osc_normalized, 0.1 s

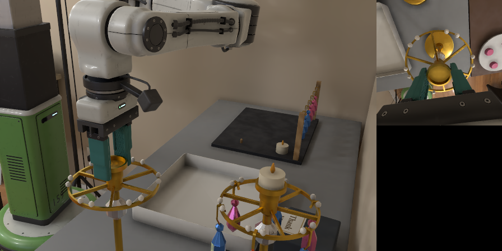R 492 -518 1061, 0 0 -100, -17 -99 0, 46. Base. Camera 759 -1019 1367, -24 89 -39, 96 27 1

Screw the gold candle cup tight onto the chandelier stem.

[0.000, 0.000, 0.006, 0.000, 0.001, 0.004, -0.24, 0.000, 0.000, 0.000]
